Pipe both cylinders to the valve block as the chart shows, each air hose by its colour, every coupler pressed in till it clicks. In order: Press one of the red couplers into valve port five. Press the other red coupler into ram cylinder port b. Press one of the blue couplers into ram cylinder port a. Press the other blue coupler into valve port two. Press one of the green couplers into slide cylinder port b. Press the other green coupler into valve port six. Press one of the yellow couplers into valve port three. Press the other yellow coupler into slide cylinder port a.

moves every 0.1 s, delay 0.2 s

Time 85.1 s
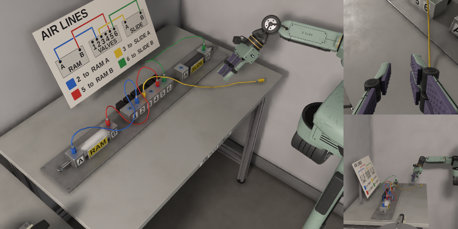C547 R556738532440575472473514595028e670698501

R551520528512496472500e494500505
R551520528514499474500e498503503
R549520527515500475500e500496498
R541518523514501479500e501496497
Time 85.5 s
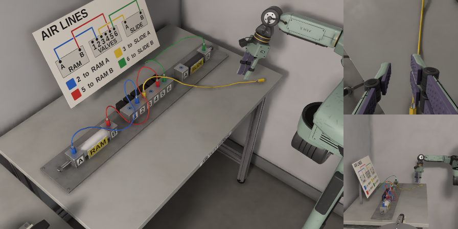C547 R577746543474595482473511596028e667697503

R529512516510501486500e502501499
R516507509506501492500e501504501
hold
hold
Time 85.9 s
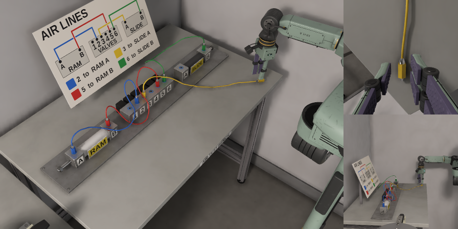C547 R592753551499600499476501597028e668697502

hold
hold
hold
R499511500
R498521499500499501500
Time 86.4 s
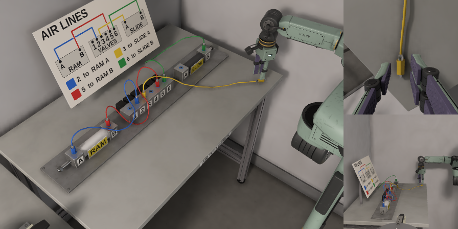C547 R593753552501600500476500597028e668698503

R498521499
R500513500500500500472
R500506500
hold
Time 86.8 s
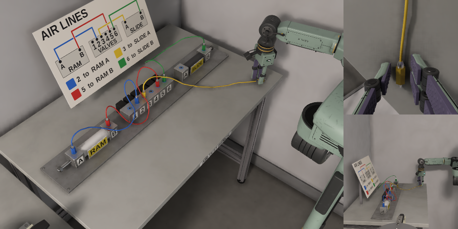C547 R592760551500600500475500597028e669701503

hold
hold
hold
hold
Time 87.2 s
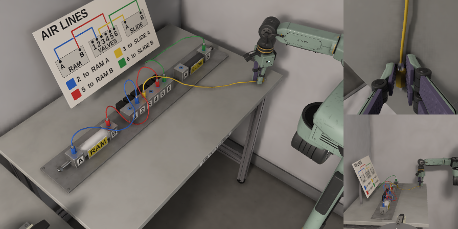C547 R592761551500600500475500597014e669701504

hold
R500499500
R500496500
R500492499500499501500
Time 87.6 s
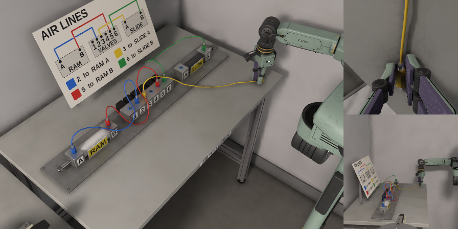C547 R592761551500600500475500597013e669701504

R497491498498492502500
R493490496495485504500
R489489494492479506500
R487487492490476508500
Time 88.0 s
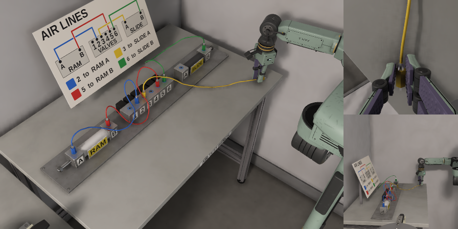C547 R591758551498600498468501595013e669701503

R484485491487476509500
R480483490485477509500
R476481489483480510500e475499517
R472479487480484511500e472498517
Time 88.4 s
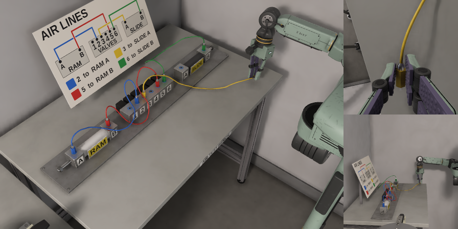C547 R586752547490597480438510578013e666706508

R467477487477491513500e471500517
R464477487476498514500e474504515
R464479489478505514500e483510511
R464481491480512515500e495520507
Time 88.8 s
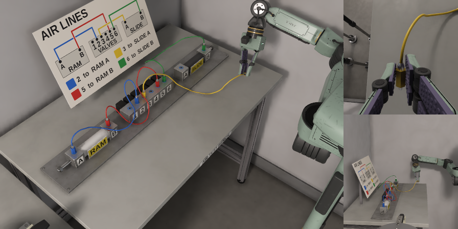C547 R573743542480584450422517560013e655706515

R465483493482517516500e505524503
R467486494484520515500e513523498
R469488496486522515500
R471490498489523516500
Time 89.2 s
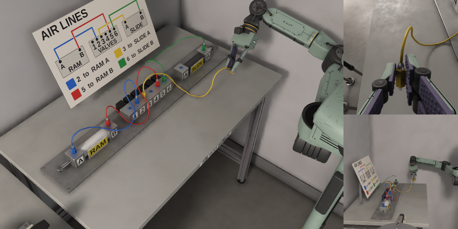C547 R558735539454561435429519568013e651713518

R472491499491524516500
R472492500493525515500
R473493502495526515500
R474495503497527515500e526522481
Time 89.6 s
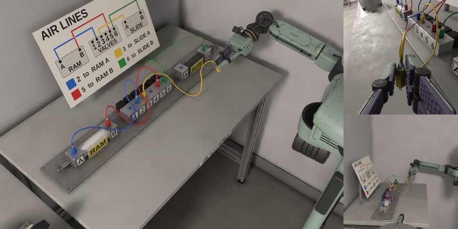C547 R545731538424538447450517585013e660723515

R477496503498526514500e523516482
R478497504500526513500
R479499505501525512500
R480499505502523510500
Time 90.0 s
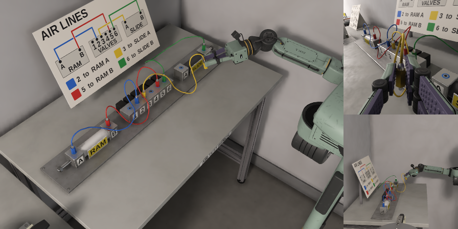C547 R535729539404519478480514597013e669731508

R483500505503522509500
R484501506504521508500
R485502506504520506500
R486503507504519505500
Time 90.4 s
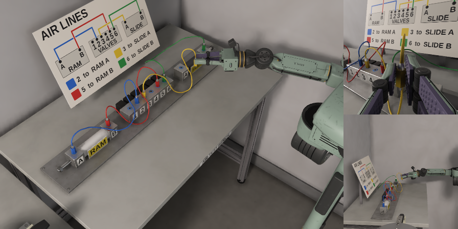C547 R526728542401505510511510599013e673731505

R486504508504519504500
R485506510505520503500
R483511516505521500500
R482516520504522498500
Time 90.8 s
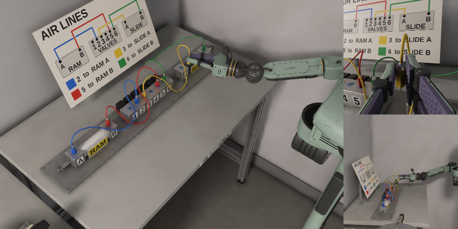C547 R520730545407497536536507593013e666715509

R486518521502519496500
R490516518500513495500
R495509511500507496500
hold
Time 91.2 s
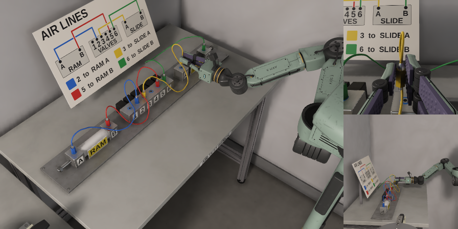C547 R514737553420498560560501580013e648704518

R500501500
hold
R500500499
R498499496
